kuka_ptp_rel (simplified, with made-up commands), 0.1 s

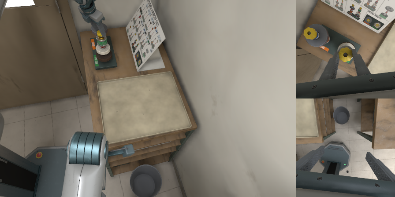R joints 98 34 -79 116 -77 100 -96, 507 -125 342, 0 0 -100, 0 -100 0, 128. L joints 30 98 -32 113 82 -78 68, 451 644 248, 18 19 -96, 74 -68 0, 40. Torso joints 778. Base. Camera 589 -253 1020, 11 51 -85, 99 -7 8

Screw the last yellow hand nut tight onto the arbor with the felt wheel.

R: PTP_REL {A1 -0.01, A2 -0.02, A3 -0.01, A4 -0.05, A5 -0.01, A6 0.00, A7 -0.03}
L: PTP_REL {A1 -0.01, A2 -0.06, A3 0.04, A4 -0.05, A5 -0.02, A6 -0.05, A7 -0.02}
L: GRIP(30.8)
